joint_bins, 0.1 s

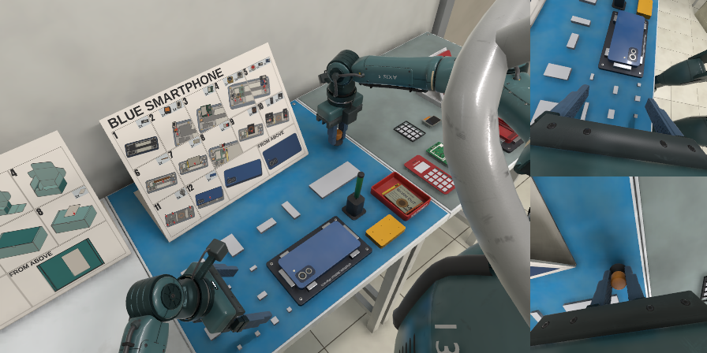R joints 63 56 -74 62 -100 77 -160, 513 -470 837, 0 0 -100, -25 -97 0, 23. L joints 46 31 -63 97 85 -69 -55, 403 9 867, -16 -62 -76, -97 26 0, 100. Torso joints 425. Base. Camera 151 191 1525, 46 -48 -75, -77 -64 -7

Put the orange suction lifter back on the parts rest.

127 127 128 127 128 126 128 0 128 128 128 128 128 128 128 231 128 128 128 128
